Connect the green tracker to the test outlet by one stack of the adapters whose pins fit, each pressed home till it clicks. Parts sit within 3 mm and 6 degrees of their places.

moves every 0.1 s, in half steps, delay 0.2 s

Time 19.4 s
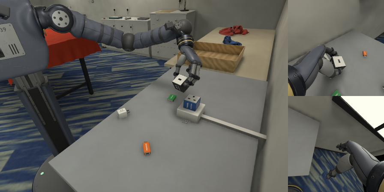C533 R418549314500600500553500415096t515488623i521606624m504606625r487607622l472604602e333514298 L532577387457583464436501577040t515482624i524427625m507427625r489458556l478459551e475559466

L528506496476480522500
L525510498476480522500
L521512499478482518500
L515514498480484517500
L511514498484488512500
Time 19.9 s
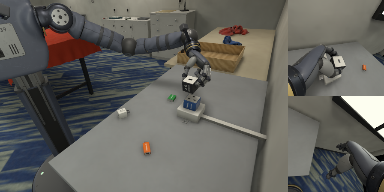C533 R418549314500600500553500415096t515488623i521606624m504606625r487607622l472604602e333514298 L540578385450562440424501565040t515482624i524427625m507427625r490457556l478459551e474564460

L507510500491492508500
hold
hold
Lt505464488
hold
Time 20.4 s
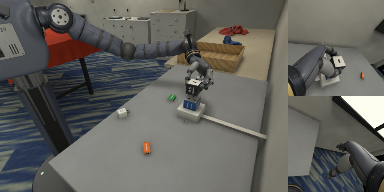C533 R418549314500600500553500415096t515488623i521606624m504606625r487607622l472604602e333514298 L542580384450551430419500558040t515482624i524427625m507427625r490457556l478459551e473567458

hold
hold
hold
L500502500503500501500
L499508498
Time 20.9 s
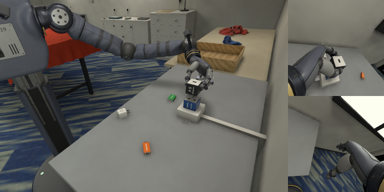C533 R418549314500600500553500415096t515488623i521606624m504606625r487607622l472604602e333514298 L542580384450552431419500558040t516481624i524427625m507427625r490457556l478459551e473567458

L499514498
L498518501502500499500
L498520501
L498522501
L500524500
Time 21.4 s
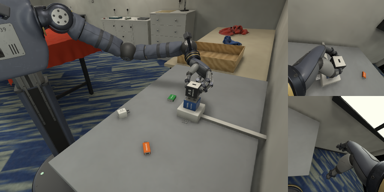C533 R418549314500600500553500415096t515488623i521606624m504606625r487607622l472604602e333514298 L542584384450553431419499558040t517481624i524427625m507427625r490457556l478459551e472568458

L500528500
L497532499
L498536501
L500540500t500465489m498518494
L499536498
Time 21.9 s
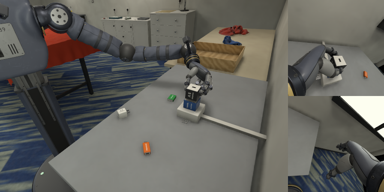C533 R417548314500600500553500415096t515488623i521606624m504606625r487607622l472604602e333514298 L542587384451553431419501558040t519481624i525426626m508426625r490457556l478459551e472569456

L497530499
hold
hold
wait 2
L498526497t499482496i498510498m499509497
L498524497t500501500i500501500m500501500
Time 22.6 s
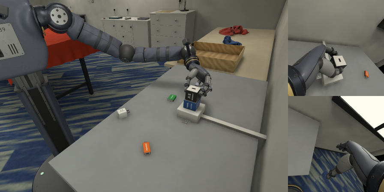C533 R417548314500600500553500415096t515488623i521606624m504606625r487607622l472604602e333514298 L542588385451552430419501558040t519481624i525426626m508426625r490457556l478459551e472569456

L499516498t500501500i500498500m500499500
L499504498t499502500i500497500m500498500
L503484505t499503500i500496500m500497500
L507470512t498506500i500493500m500492500r500501502l500501501
L513462520t497513500i499488500m499487500r500500504l501502505
L518460524t496510500m499490500r500501504l500501504
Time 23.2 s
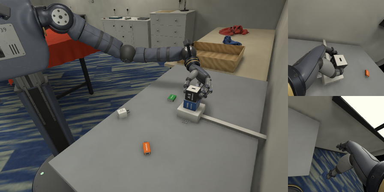C533 R418549314500600500553500415096t515488623i521606624m504606625r487607622l472604602e333514298 L543588385450553432419499558048t520485624i526422626m508423625r490457556l478459551e472568457

L517456523502508499500t497505500i499494500m499494500r501503504l500501503
L512452519505516497500t498493500i499504500m499506500r500502506l501501505
L498454508507524493500t499486500i499511500m499512500l501501505
L485462498510532489500m499512500
L476472489511536488500t500496500i500509500m500505500
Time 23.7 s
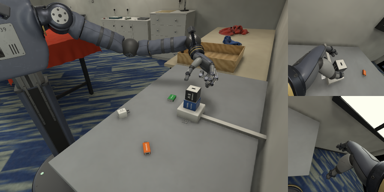C533 R418549314500600500553500415096t515488623i521606624m504606625r487607622l472604602e333513298 L546577391446555437424499565062t515492624i524414626m507415626r490460564l479461557e479558456

L473482486510536489500t500498500m500503500
L468488482509536487500t500501500i500501500
L465492477509536487500t500491499i499504499m500506499r500500499l500500499
L462494474506536487500t500498500i500501500m500501500r500500501l501500500
L464496473506536487500t500493499i500505499m500504499r500500499l500500499
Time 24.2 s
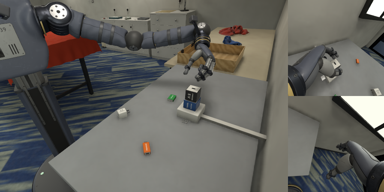C533 R418549314500600500553500415096t515488623i521606624m504606625r487607622l472604602e333514298 L538571388436567463449499586044t515483624i524424626m506425626r490460566l479461560e484551448

L465498470505536485500t500502500i500499500m500498500r500500501l500500501
L465502470505536485500i500499500
L465504467503536486500
L467506466500536486500
L468510464500536486500
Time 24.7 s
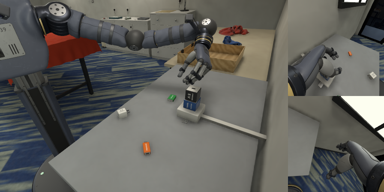C533 R418549314500600500553500415096t515488623i521606624m504606625r487607622l472604602e333514298 L529571382437577488481499598039t515480624i523426625m506426625r490460566l478461560e485549439

L469512463500536486500
L468512461498536485500
L470514460498536485500
L469516458498536485500
L469516458496536486500
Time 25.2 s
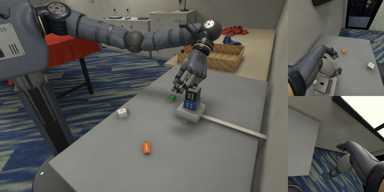C533 R418549314500600500553500415096t515488623i521606624m504606625r487607622l472604602e333514298 L521575372448585508515500599040t515481624i524426625m506426625r490460566l478461560e485549428

L471518457493534485500
L471520457493534485500
L470522460494536487500
L468522461493536488500
L468522461490536488500
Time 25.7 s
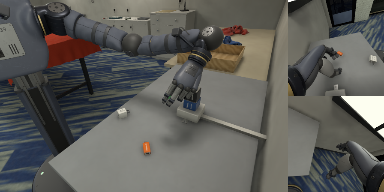C533 R418549314500600500553500415096t515488623i521606624m504606625r487607622l472604602e333514298 L513580361465592519547500588040t515481624i524426625m506426625r490460566l478461560e483549417

L467524462490536488500
L468524464491536489500
L467524466489536490500
L468524468487536491500
L469526470487536491500
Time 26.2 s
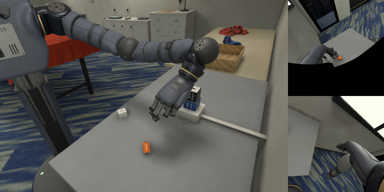C533 R418549314500600500553500415096t515488623i521606624m504606625r487607622l472604602e333514298 L505587351482596520574500567040t515481624i524426625m506426625r490460566l478461560e479551408

L471526473486534492500
L471526476486534492500
L475528478487536494500
L476530480485536495500
L479532482486534497500
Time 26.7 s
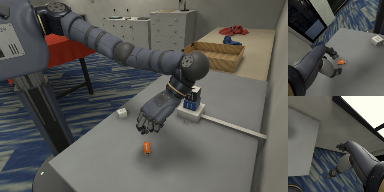C533 R418549314500600500553500415096t515488623i521606624m504606625r487607622l472604602e333514298 L498594343495599511592500539040t515481624i524426625m506426625r490460566l478461560e476554403

L482534486489530497500
L489528490492522498500
L492522495493516500500
L496510498
hold
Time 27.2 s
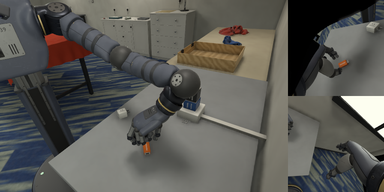C533 R418549314500600500553500415096t515488623i521606624m504606625r487607622l472604602e333514298 L493602338500600501599500513040t515481624i524426625m506426625r490460566l478461560e473556399

hold
L500510500499500498500
L500522500t500496500i500504500m500504500
L501534502t500495500i500505500
L498538501i500505500m500505500
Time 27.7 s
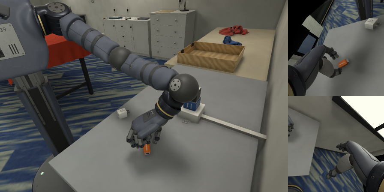C533 R418549314500600500553500415096t515488623i521606624m504606625r487607622l472604602e333514298 L493605338500600499599500511039t515480624i524427625m506426625r490460566l478461560e472556399

L498532501t500496500i500505500m500504500
L500518500i500505500m500504500
L500508500t500497500i500505500m500504500
Lt500497500i500505500m500504500
Lt500497500i500505500m500504500
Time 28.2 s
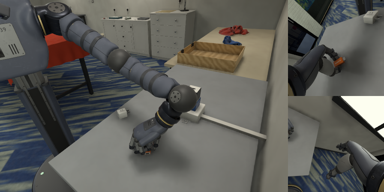C533 R418549314500600500553500415096t515488623i521606624m504606625r487607622l472604602e333514298 L493612338500600500599500511025t515474624i524435625m506434625r490460566l478461560e471558398

Lt500496500i500506500m500505500
Lt500501500i500500499m500505500
Lt500498500i500503499m500501500l501500499
L501500502t500491498i499504499m500502499r500500498l501500498
L501492502499498498500t501485496i499507498m500503497r500500497l501500497
L501482502497496499500t501484496i499508498m500505497
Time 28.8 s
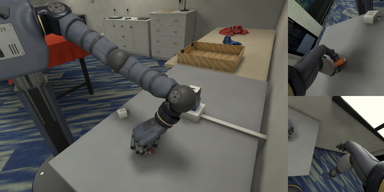C533 R418549314500600500553500415096t515488623i521606624m504606625r487607622l472604602e333514298 L493612338500600499599500511021t515474625i524438625m506438626r490460566l479461560e471558398

L502468503494492499500i499509497m499507497r500500497l501500497e515502531
L504458507492486498500r500500497
L507454512486478497500l501500497
L510454512483474496500t502485496r500500497
L512456516481470496500l500500498
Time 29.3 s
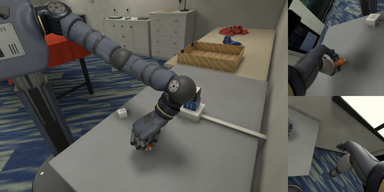C533 R418549314500600500553500415096t515488623i521606624m504606625r487607622l472604602e333513298 L494605339502600495598499519018t515472624i524439625m506438625r490460562l479461556e475560408

L513458518480468494500
L514462519480468494500m500506498r500499497l500499498
L514466519480468491500
L516470521482468490500
L518470522482468490500
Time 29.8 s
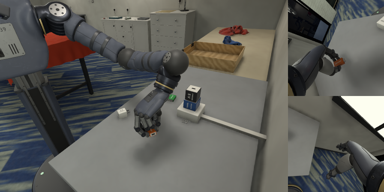C533 R418549314500600500553500415096t515488623i521606624m504606625r487607622l472604602e333513298 L498593343512597478589499547018t515472624i524439625m506438625r490460558l479460553e476566428

L518472522483468487500t503485496r500499499l500499499
L519474523484468486500
L522474524484468486500
L522476524483468485500r499499499l500499500
L522478524485468483500
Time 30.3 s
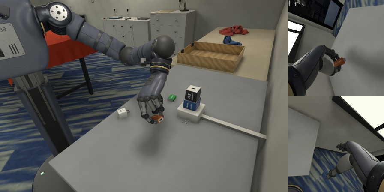C533 R418549314500600500553500415096t515488623i521606624m504606625r487607622l472604602e333513298 L504585349531590470570500571018t515472624i524439625m506438625r490459557l479459551e475568445

L523478526488468481500
L523480526488466481500
L525482525491466482500
L525484525491468482500
L525484525492468479500
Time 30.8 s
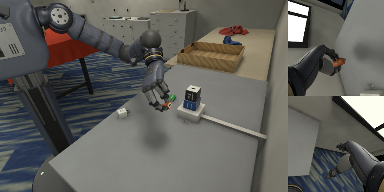C533 R418549314500600500553500415096t515488623i521606624m504606625r487607622l472604602e333513298 L511579356554579473545500589018t515472624i524439625m506438625r490458556l478458551e471570457

L525486525493468478500
L527486523494468480500
L525490522496466479500
L525490522498466478500
L524492523499468479500e477532482
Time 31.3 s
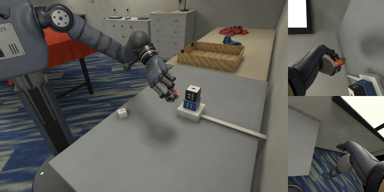C533 R418549314500600500553500415096t515488623i521606624m504606625r487607622l472604602e333513298 L519574363574566487516501599018t516472624i524439625m506438625r490458556l478458551e466575460

L527492523501468478500
L525492522502466477500
L524494520502466477500
L525496517503468479500
L526496519505468478500
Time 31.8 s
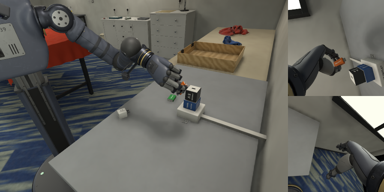C533 R418549314500600500553500415096t515488623i521606624m504606625r487607622l472604602e333513298 L527572370586550512485501599018t516472624i524439625m506438625r490458556l478458551e460582454

L525498517508466479500
L522500517508466479500
L521500515509468480500
L521502515511468479500
L522504512512466481500
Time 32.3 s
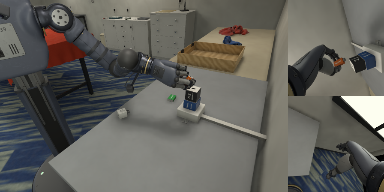C533 R418549314500600500553500415096t515488623i521606624m504606625r487607622l472604602e333513298 L533571376585532541456502590018t516472624i524439625m506438625r490458556l478458551e457587444

L521506511513466483500
L518506510513468483500
L516508511514468484500
L514510508514470484500
L513510506513474487500
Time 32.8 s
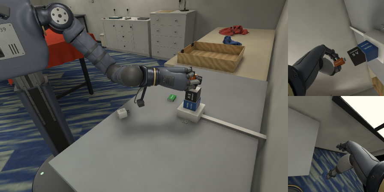C533 R418549314500600500553500415096t515488623i521606624m504606625r487607622l472604602e333513298 L538571380572512569431502572018t516472624i524439625m506438625r490458556l478458551e457587433

L509510504509482492500
L504508502506488494500
hold
hold
hold
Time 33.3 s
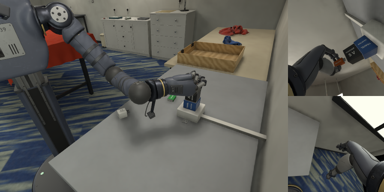C533 R418549314500600500553500415096t515488623i521606624m504606625r487607622l472604602e333513298 L540573382558499581419503558018t516472624i524439625m506438625r490458556l478458551e457586426

L500502500
L502504499499498503500
L502508499
L499512498
L497516499
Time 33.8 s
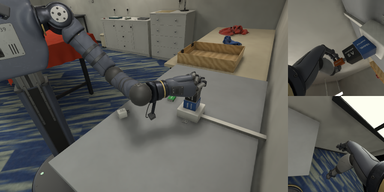C533 R418549314500600500553500415096t515488623i521606624m504606625r487607622l472604602e333513298 L540574382557500582418502557018t516472624i524439625m506438625r490458556l478458551e457586425

L500518500
L500516500
L500512500
hold
hold
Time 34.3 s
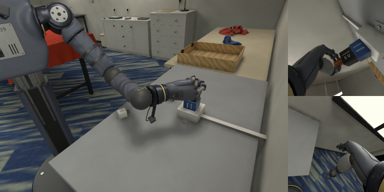C533 R417549314500600500553500415096t515488623i521606624m504606625r487607622l472604602e333513298 L540578382557500582418503557018t515472624i524439625m506438625r490458556l478458551e456587426

L501510502
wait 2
L500506500t503488497i499507498m500504498r500499500
Lt501496499i499502499m500502499
L500504500t500501500i500499500m500499500r500501500
L500500500t500502500i500498500m500498500r500501500
L500492500495500503500t500503500i500497500m500497500
L500482500492500505500t501504500i500496500m500496500
L498468501488500510500t501510500i500487500m500489500r500501502l501502502
